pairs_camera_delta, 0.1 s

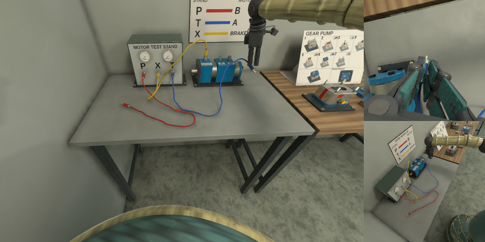R 365 -305 745, 24 66 72, -38 74 -56, 9. Camera 1322, 0 -72 -70

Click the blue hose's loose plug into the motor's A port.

position x=-30 y=-34 z=+2 rotation rx=+6.3 ry=-6.1 rz=+12.8 grip=-9
